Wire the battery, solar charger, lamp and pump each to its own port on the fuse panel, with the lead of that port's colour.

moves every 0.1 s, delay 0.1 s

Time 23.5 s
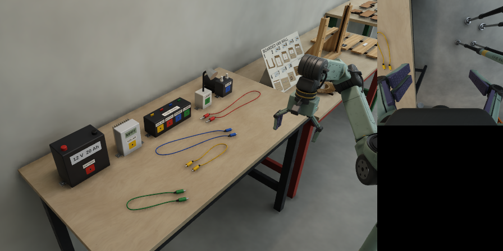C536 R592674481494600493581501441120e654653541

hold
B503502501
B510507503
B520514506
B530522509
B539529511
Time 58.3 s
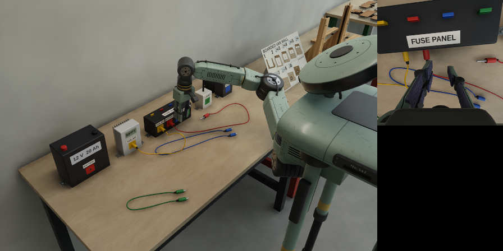C536 R495712569492599507578502563034e588672559

R531503523511535516500
R530505525506538513500
R528506527497539505500e517497496
R524509528491538497500e494492499
R522511529489537490500e478491501
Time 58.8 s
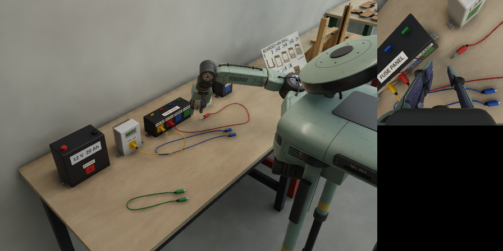C536 R512714584487596526599514497034e608669556

R520512526492532489500
R516513521497524493500
R512512515500516496500
R507509508501508498500
R502506503501503499500
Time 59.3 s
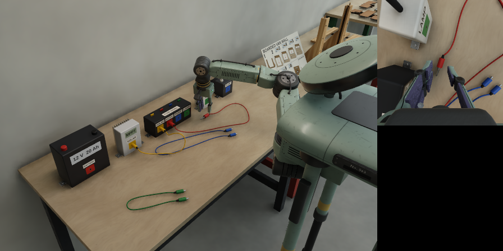C536 R521720595509598517588500453034e601669557

hold
hold
hold
R500503500
R501506501
R501509502
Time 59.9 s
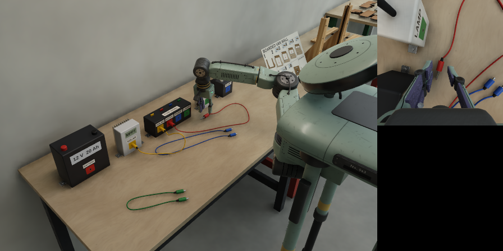C536 R521722595510598518587500451034e601670558

R501509502
R501511502
R501514502
R501512502e502504501
R501508502e502501500
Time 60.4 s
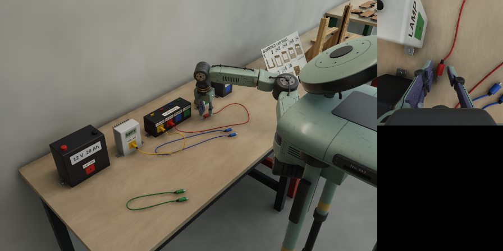C536 R522728596510598518587500451034e602673559

R501504501
hold
R500500500
hold
R500500500500500500466
hold
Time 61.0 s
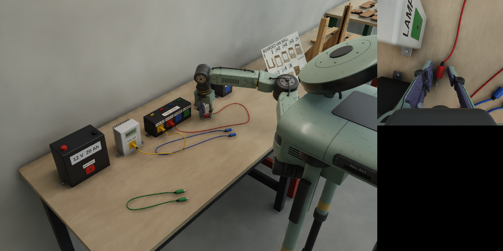C536 R522730597510598518587500451034e602673559

hold
hold
hold
hold
hold
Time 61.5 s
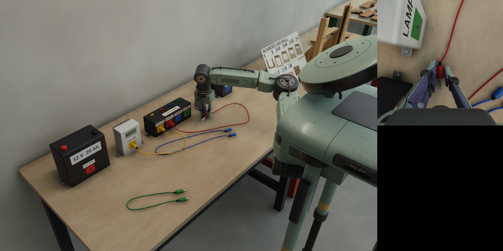C536 R522730597510598518587500451016e602673559

hold
R501500500
R509498498
R517497496
R521498496
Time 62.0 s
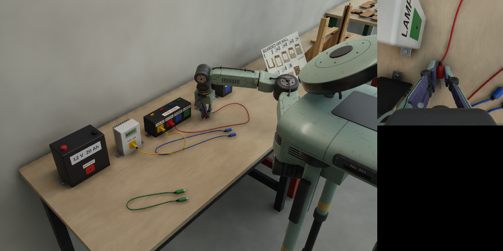C536 R525729596510598518587500451016e606673558

R521499496
R521500496
R522500496e521497493
R522500496e521496492
R521500495e520498493
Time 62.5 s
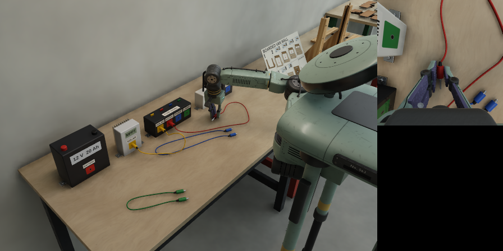C536 R535729594510598518587500451016e615672556

R520500495e520499493
R521500496e519499492
R521500496
R520500496
R513502497
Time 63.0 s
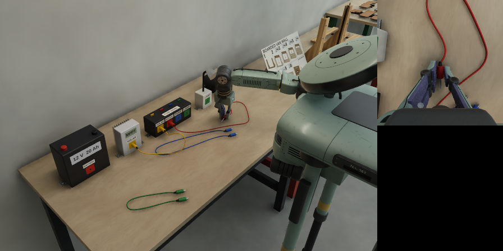C536 R546729592510598518587500451016e625672551

R504503499
hold
R500501500500500500518
hold
hold
